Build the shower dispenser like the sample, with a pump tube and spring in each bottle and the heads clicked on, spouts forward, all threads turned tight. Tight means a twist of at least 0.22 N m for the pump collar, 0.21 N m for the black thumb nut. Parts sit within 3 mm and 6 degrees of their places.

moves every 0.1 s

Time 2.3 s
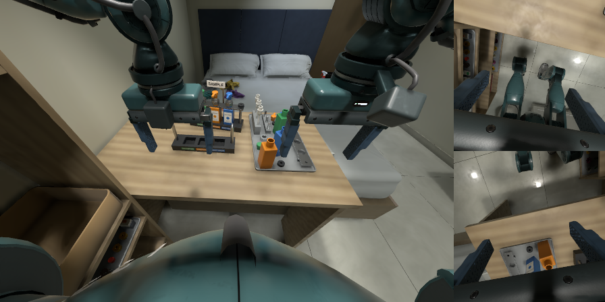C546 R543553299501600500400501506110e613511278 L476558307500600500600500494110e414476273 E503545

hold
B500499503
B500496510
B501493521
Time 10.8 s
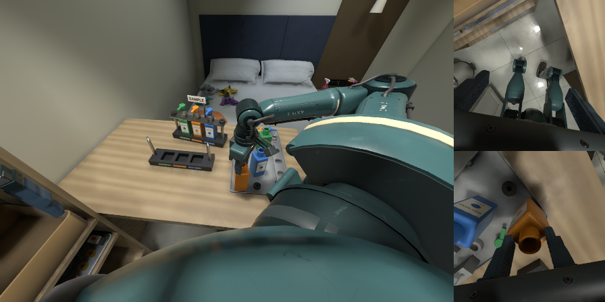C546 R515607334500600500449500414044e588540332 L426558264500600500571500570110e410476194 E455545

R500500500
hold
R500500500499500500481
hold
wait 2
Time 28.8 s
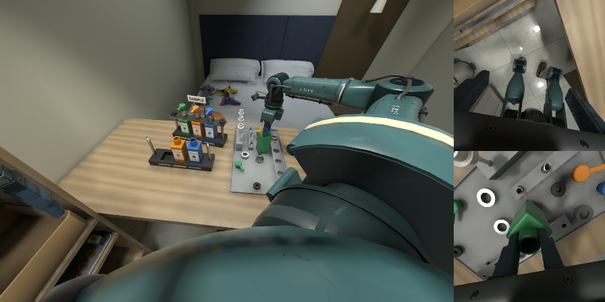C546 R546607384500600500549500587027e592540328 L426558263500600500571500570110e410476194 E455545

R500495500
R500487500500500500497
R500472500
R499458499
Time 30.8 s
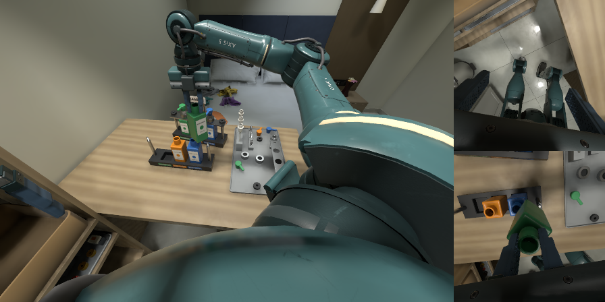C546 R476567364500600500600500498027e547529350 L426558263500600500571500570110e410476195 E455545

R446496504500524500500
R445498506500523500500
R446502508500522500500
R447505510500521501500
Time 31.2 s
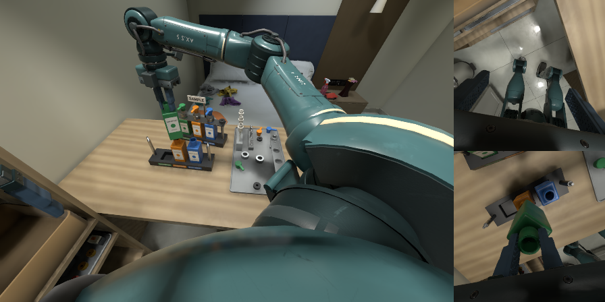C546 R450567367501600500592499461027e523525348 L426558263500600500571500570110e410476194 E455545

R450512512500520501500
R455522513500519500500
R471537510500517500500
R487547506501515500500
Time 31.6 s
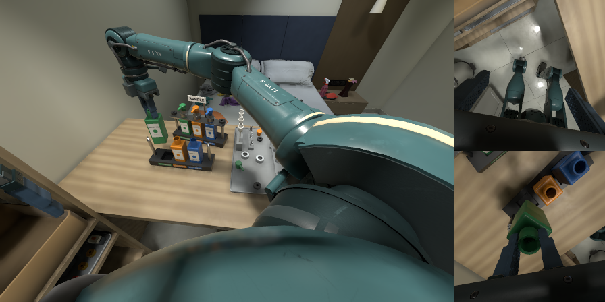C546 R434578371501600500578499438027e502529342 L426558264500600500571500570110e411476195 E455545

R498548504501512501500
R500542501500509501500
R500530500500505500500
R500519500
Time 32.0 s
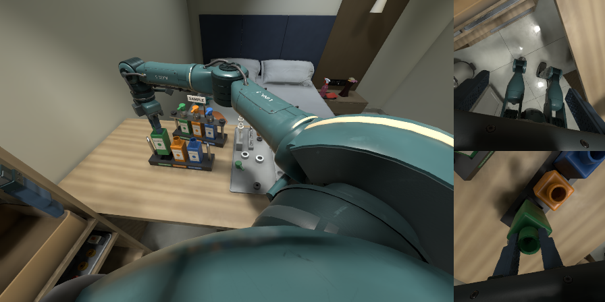C546 R433594371500600500570500429027e502537343 L426558263500600500571500570110e410476194 E455545

hold
R501502500
hold
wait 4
R501499501
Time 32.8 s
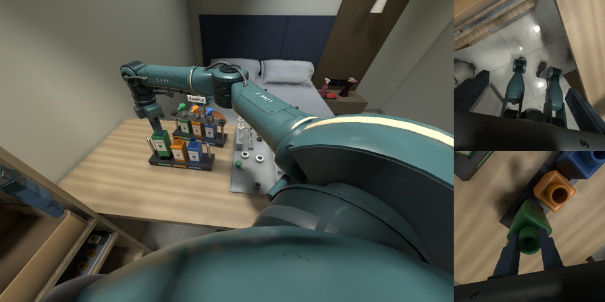C546 R434595371500600500571500429027e502538343 L426558263500600500571500570110e410476194 E455545

hold
hold
hold
R499505500500504500500
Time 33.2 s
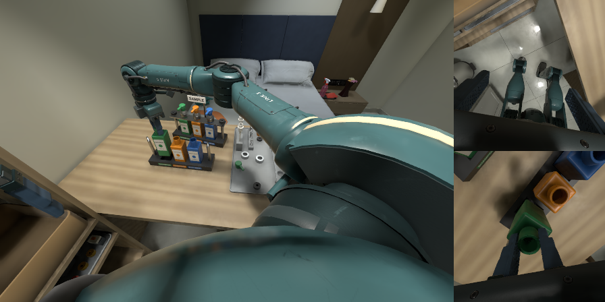C546 R434595372500600500570500429027e503538343 L426558263500600500571500570110e410476194 E455545

R498511500500507499500
R498517500500506499500
R499520499500504500500
R500518500
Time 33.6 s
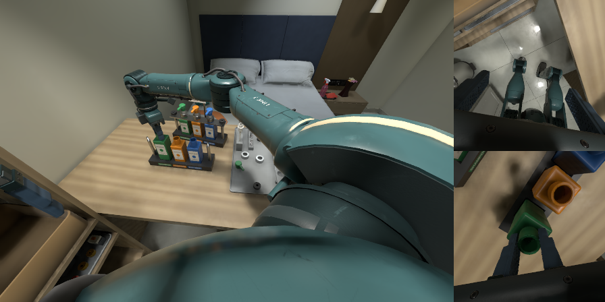C546 R433602372501600500564500423027e501541342 L426558263500600500571500570110e410476194 E455545

R500514500
R500511500
R500508500
R500505500
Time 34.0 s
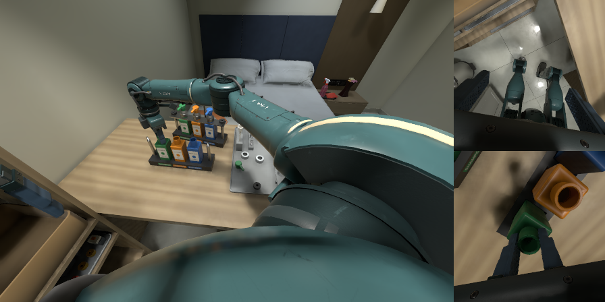C546 R433606372501600500564500423027e501544342 L426558263500600500571500570110e410476194 E455545

hold
hold
R500501500500500500533
hold
hold
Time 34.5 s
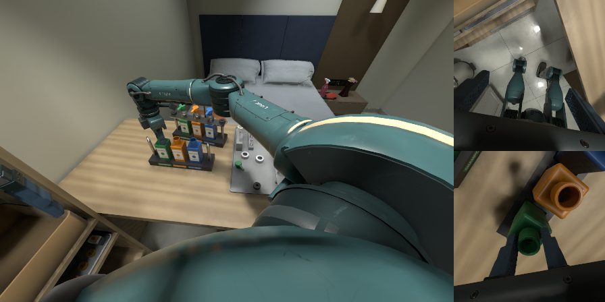C546 R433606372501600501564500423033e501544342 L426558263500600500571500570110e410476194 E455545

hold
hold
hold
R500497500
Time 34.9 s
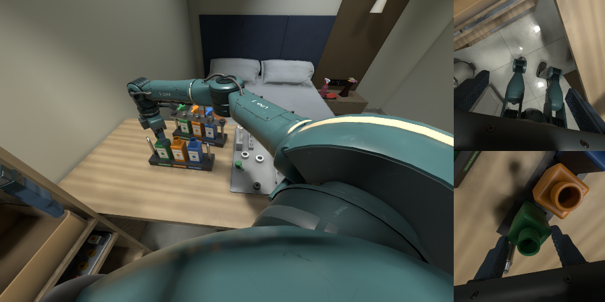C546 R433607372501600501564500423060e501544342 L426558263500600500571500570110e410476194 E455545

R500493500
R504482500500499500500
R510469500500498500500
R523467499500496500500
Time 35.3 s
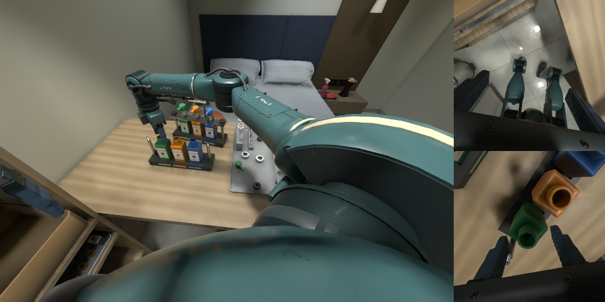C546 R435599372501600501565500424060e504540344 L426558263500600500571500570110e410476194 E455545

R540477498500495500500
R551489497500493500500
R555497497499492500500
R556503497499491500500
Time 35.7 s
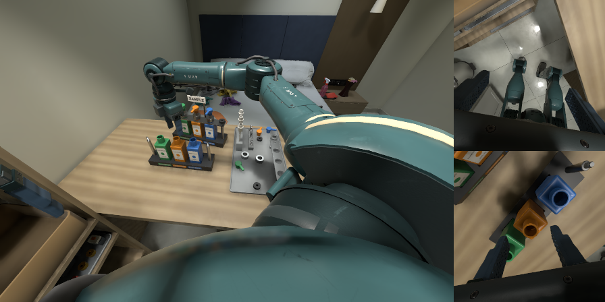C546 R454593370500600501572500431060e526537350 L426558263500600500571500570110e410476194 E455545

R556507497500490500500
R556509497500490500500e556499498
R556511497499489499500e553501495
R555511497499489499500
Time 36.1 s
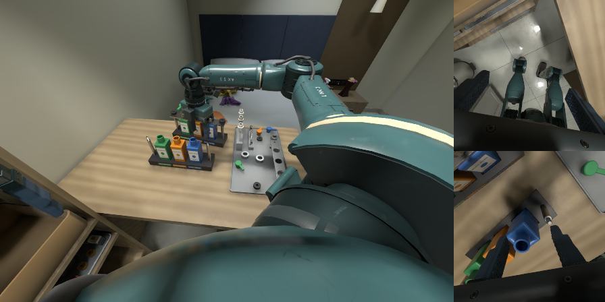C546 R478596369500600501582500443060e550537350 L426558263500600500571500570110e410476194 E455545

R554512497500489500500
R554514497500489500500
R554514497500489500500
R554514497500488499500
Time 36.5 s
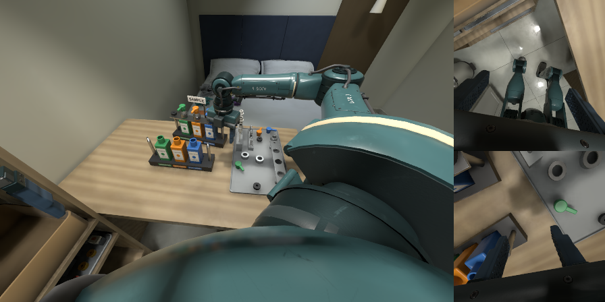C546 R501602367500600500590501457060e572540343 L426558263500600500571500570110e410476195 E455545

R554514497500488499500
R553515498500489500500
R553516498500490500500
R554517497500490500500
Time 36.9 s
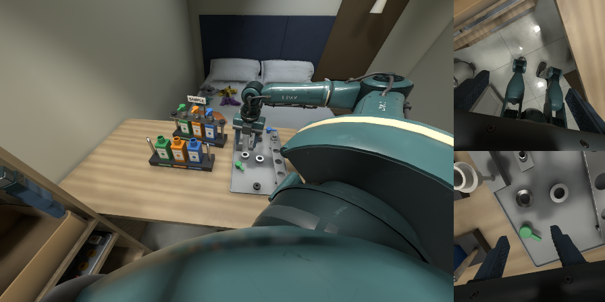C546 R524609365500600500596500473060e589540331 L426558263500600500571500570110e410476195 E455545

R553518497500491500500e530500469
R553519497500491500500e527500469
R553519498500492499500e524499470
R550519498500493499500e519497474
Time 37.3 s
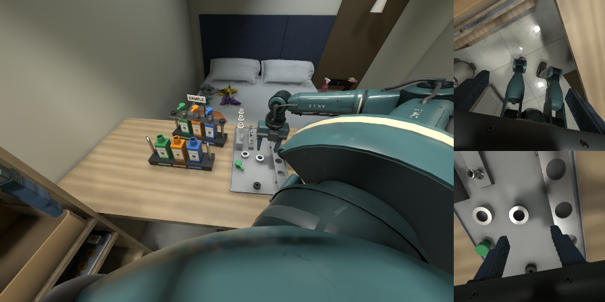C546 R544614364500600500599500484060e601538317 L426557263500600500571500570110e410476194 E455545

R544519498500495500500e514497478
R532516498500497500500e509498485
R518513498
R507508500
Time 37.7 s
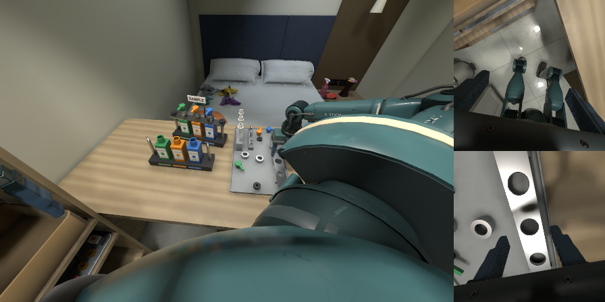C546 R561623362500600500600500491060e605538311 L426558263500600500571500570110e410476194 E455545

R502504500
hold
hold
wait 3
R499500500
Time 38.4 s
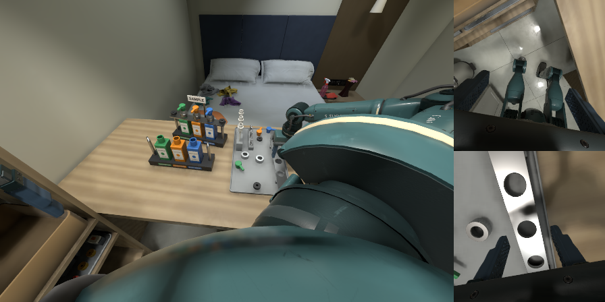C546 R562624362500600500600500491060e605538311 L426558263500600500571500570110e410476194 E455545

hold
hold
hold
R499507499500499500500
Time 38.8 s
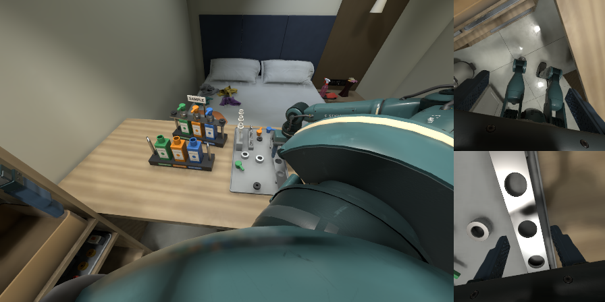C546 R561624362500600500600500491060e605538311 L426558263500600500571500570110e410476194 E455545

R498514499
R498517499
R499515500
R500512500
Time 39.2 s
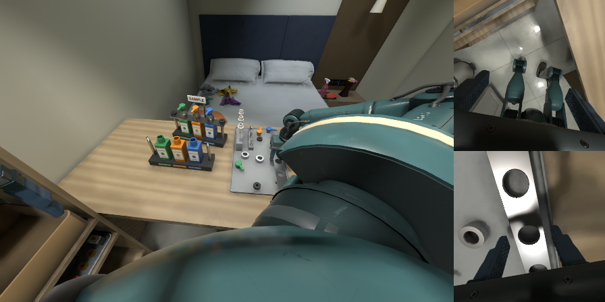C546 R561630362500600500600500491060e603538314 L426558263500600500571500570110e410476194 E455545

R500509500
hold
hold
hold
R500500500500500500473
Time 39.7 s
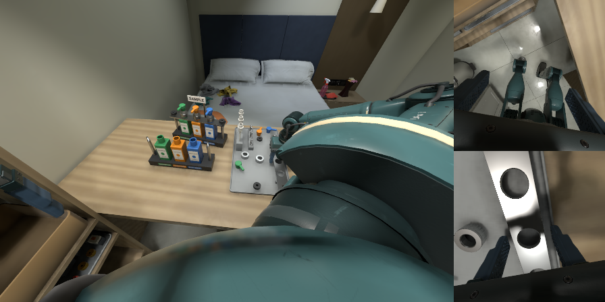C546 R561632362500600500600500491060e603538315 L426558263500600500571500570110e410476194 E455545

hold
hold
hold
hold
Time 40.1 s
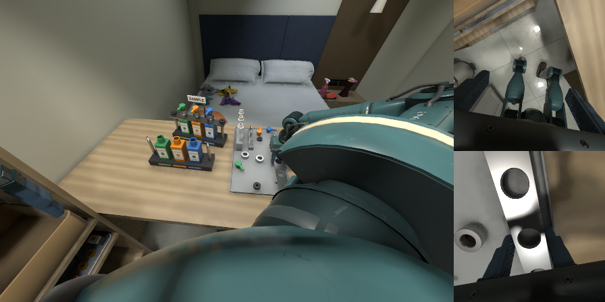C546 R561632362500600500600500491043e602538315 L426558263500600500571500570110e410476194 E455545

hold
R500497500
R500492500
R500480500
R500463500
